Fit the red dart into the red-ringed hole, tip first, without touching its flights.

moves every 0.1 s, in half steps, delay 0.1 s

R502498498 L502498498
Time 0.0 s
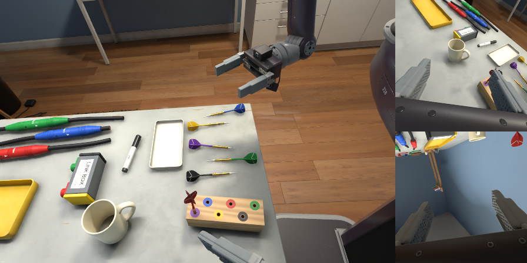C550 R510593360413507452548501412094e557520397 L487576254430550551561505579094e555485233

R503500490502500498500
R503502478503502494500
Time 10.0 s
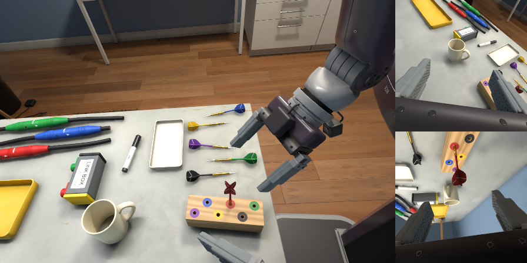C550 R515596301437574475537500407094e542483311 L487576254430550552561505579094e555485233

hold
hold
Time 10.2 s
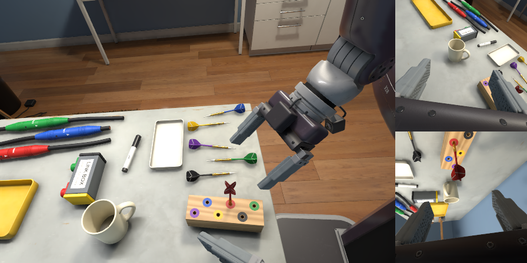C550 R515593301437574475537500407094e543481311 L487576254430550552561505579094e555485233

hold
hold
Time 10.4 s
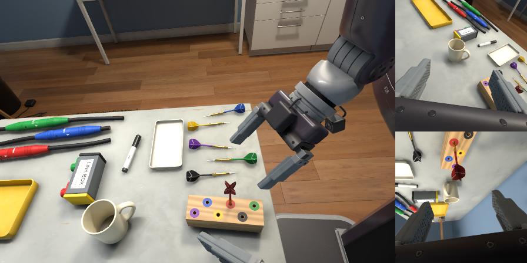C550 R515593301437574475537500407094e543481311 L487576254430550551561505579094e555485233

hold
hold
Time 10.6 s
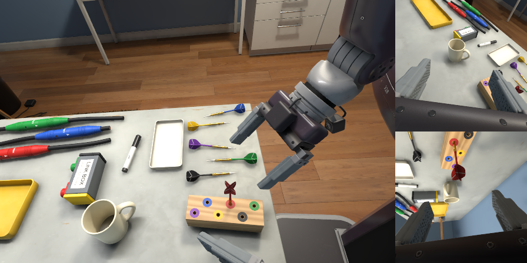C550 R515593301437574475537500407094e543481311 L487576254430550551561505579094e555485233

hold
hold
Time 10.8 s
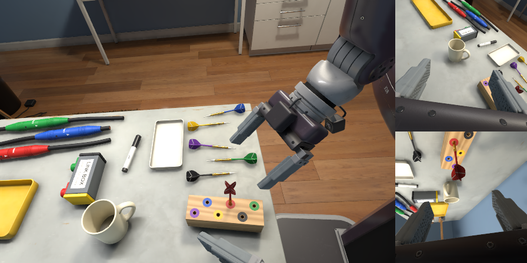C550 R515593301437574475537500407094e543481311 L487576254430550551561505579094e555485233

hold
hold
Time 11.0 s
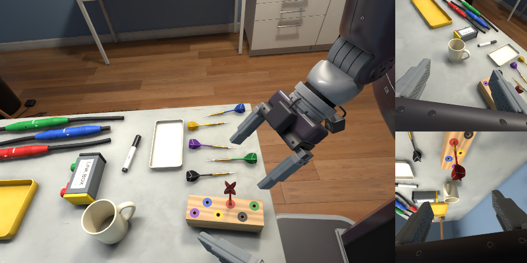C550 R515593301437574475537500407094e543481311 L487576254430550551561505579094e555485233

done
